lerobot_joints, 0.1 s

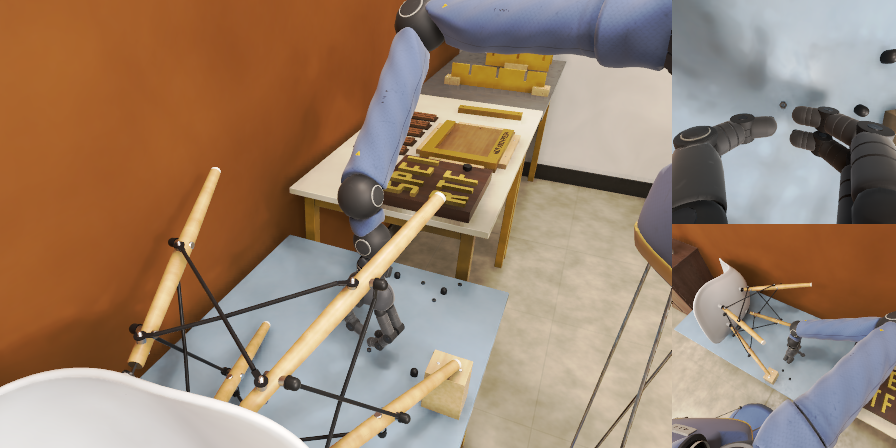R joints 84 54 -127 112 -51 -18 3, 560 -365 48, 0 0 -100, -76 65 0, 15, tips 0 -20 158, 15 18 160, -15 18 160. Torso joints 748. Base. Camera 686 528 889, -5 -86 -51, -100 6 0
{"j1.pos": 83.8, "j2.pos": 54.0, "j3.pos": -127.5, "j4.pos": 112.1, "j5.pos": -50.8, "j6.pos": -18.3, "j7.pos": 3.5, "grip.pos": 10, "thumb_x.pos": 0.0, "thumb_y.pos": -19.5, "thumb_z.pos": 158.4, "index_x.pos": 15.2, "index_y.pos": 18.1, "index_z.pos": 160.1, "middle_x.pos": -15.2, "middle_y.pos": 17.9, "middle_z.pos": 160.1, "t1.pos": 747.8, "forward.pos": 0.0, "left.pos": 0.0, "turn_left.pos": 0.0}

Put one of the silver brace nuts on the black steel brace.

{"j1.pos": 80.3, "j2.pos": 54.0, "j3.pos": -124.7, "j4.pos": 110.5, "j5.pos": -50.8, "j6.pos": -19.3, "j7.pos": -12.3, "grip.pos": 10, "thumb_x.pos": 0.0, "thumb_y.pos": -19.6, "thumb_z.pos": 158.9, "index_x.pos": 15.2, "index_y.pos": 18.0, "index_z.pos": 160.4, "middle_x.pos": -15.2, "middle_y.pos": 18.4, "middle_z.pos": 160.1, "t1.pos": 748.6, "forward.pos": 0.0, "left.pos": 0.0, "turn_left.pos": 0.0}
